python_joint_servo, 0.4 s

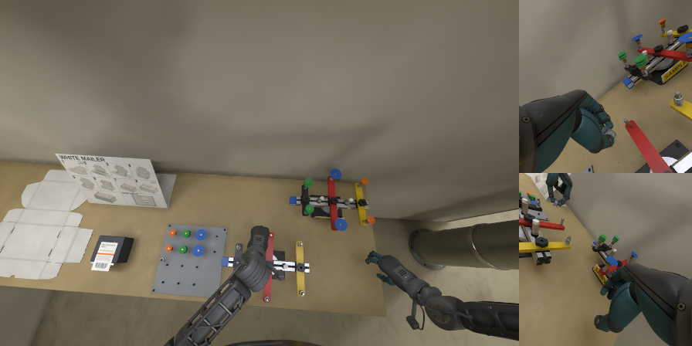R joints -42 102 -49 119 -78 -39 147, 155 -427 1053, 1 0 -100, 93 38 1, 38, tips 15 20 124, 24 73 126, 6 74 125, -10 40 66. L joints -20 10 -48 114 -32 -65 41, 277 -16 1053, 0 1 -100, -98 21 1, 9, tips 15 -33 124, 24 -57 126, 6 -57 126, -10 -41 61. Torso joints 696. Base. Camera 219 -3 1836, 40 -2 -92, -5 -100 0
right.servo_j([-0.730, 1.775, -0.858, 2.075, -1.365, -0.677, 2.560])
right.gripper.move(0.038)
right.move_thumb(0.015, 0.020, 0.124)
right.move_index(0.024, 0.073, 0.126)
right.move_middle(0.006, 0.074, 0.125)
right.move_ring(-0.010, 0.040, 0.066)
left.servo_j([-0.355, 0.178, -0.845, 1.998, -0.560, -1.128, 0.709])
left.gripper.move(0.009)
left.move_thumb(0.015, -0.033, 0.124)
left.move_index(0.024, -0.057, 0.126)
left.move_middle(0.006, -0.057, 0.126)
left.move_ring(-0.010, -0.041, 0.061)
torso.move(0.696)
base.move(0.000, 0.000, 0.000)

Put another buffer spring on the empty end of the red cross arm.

right.servo_j([-0.730, 1.776, -0.859, 2.075, -1.367, -0.677, 2.562])
right.move_thumb(0.015, 0.021, 0.124)
right.move_index(0.024, 0.074, 0.126)
left.servo_j([-0.250, 0.074, -0.942, 1.835, -0.680, -1.245, 0.961])
left.gripper.move(0.000)
left.move_thumb(0.015, -0.038, 0.123)
left.move_index(0.023, -0.055, 0.124)
left.move_middle(0.006, -0.054, 0.124)
